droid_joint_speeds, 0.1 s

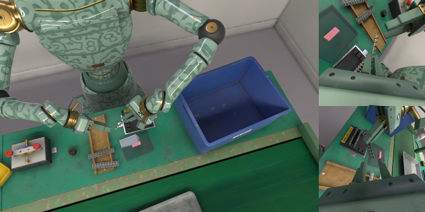R joints 53 33 -51 114 -132 71 -93, 494 -12 112, 21 75 -63, 66 36 66, 35. L joints 104 42 -113 103 -64 49 -27, 468 73 91, -16 -66 -73, -71 -44 55, 7. Torso joints 239. Base. Camera 831 98 930, -41 13 -90, 27 96 2

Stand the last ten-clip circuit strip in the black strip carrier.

[0.13, -0.01, 0.03, -0.22, -0.06, 0.29, 0.47, 0.68, 0.06, 0.07, -0.08, 0.08, -0.28, 0.07, -0.45, 1.00, 0.000, 0.000, 0.000, 0.00]
